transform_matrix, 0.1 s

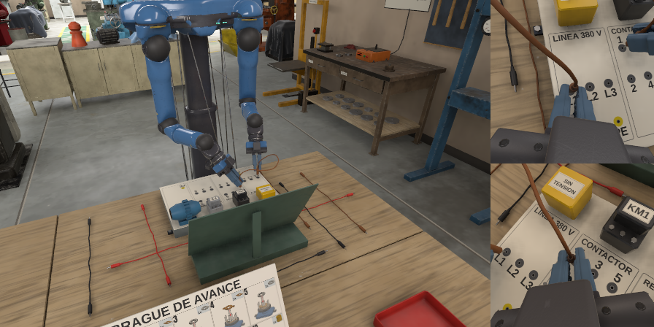R 486 -18 87, 48 47 -74, 70 -71 0, 11. L 417 102 85, 58 -21 -79, -35 -94 0, 11. Base. Camera 1523 -421 846, -79 33 -51, 40 92 -2
right matrix: 0.523 0.703 0.482 0.486 0.521 -0.711 0.473 -0.018 0.675 0.004 -0.738 0.087; gripper: 0.011
left matrix: 0.737 -0.346 0.580 0.417 -0.273 -0.938 -0.213 0.102 0.618 -0.002 -0.786 0.085; gripper: 0.011
base: 0.000 0.000 0.000

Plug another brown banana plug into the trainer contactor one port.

right matrix: 0.522 0.703 0.482 0.488 0.518 -0.711 0.476 -0.018 0.678 0.001 -0.735 0.080; gripper: 0.000
left matrix: 0.738 -0.346 0.579 0.418 -0.273 -0.938 -0.213 0.103 0.617 -0.001 -0.787 0.078; gripper: 0.000
